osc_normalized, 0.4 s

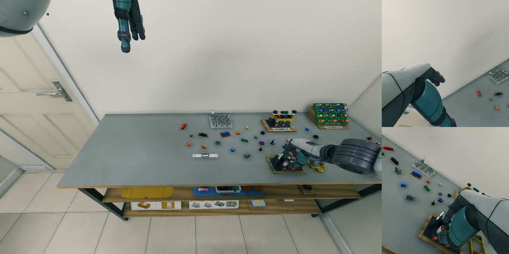R 532 -468 88, 4 1 -100, 100 0 4, 11, tips 22 35 153, 23 81 155, 9 53 89. L 656 159 553, 0 0 -100, -100 0 0, 119, tips 21 14 152, 30 -130 154, 6 -130 154. Base. Camera 188 -2 646, 72 -1 -70, -2 -100 0

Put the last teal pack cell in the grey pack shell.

[0.126, 0.087, 0.305, -0.002, -0.003, 0.055, 0.76, 0.002, -0.008, 0.000, -0.005, 0.016, 0.000, 0.000, 0.004, 0.018, 0.000, 0.000, 0.000, 0.000, 0.000, 0.000, -1.00, 0.000, 0.000, 0.000, 0.000, 0.000, 0.000, 0.000, 0.000, 0.000, 0.000, 0.000, 0.000]
